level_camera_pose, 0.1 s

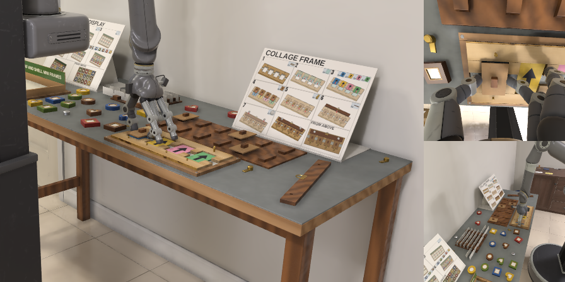R -183 504 1594, 0 100 0, 75 0 -67, 51, tips 0 -38 176, 30 108 169, 0 36 178, -30 108 169. Base. Camera 539, 2 32 95, 100 -6 0
R454626649500600500575500433051t500500500i500500500m500500500r500500500 B500500500

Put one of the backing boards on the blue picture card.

R454627649500600500575500433037t500504499m500495499
